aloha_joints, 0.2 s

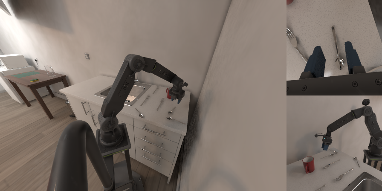R joints -13 27 92 12 42 158, 508 98 99, 28 21 -94, 47 -88 -6, 40. Camera 50 -415 502, 29 82 -50, 94 -33 0
[-0.232, 0.474, 1.611, 0.211, 0.740, 2.761, 0.43]

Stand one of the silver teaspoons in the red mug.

[-0.272, 0.544, 1.566, 0.126, 0.716, 2.818, 0.40]
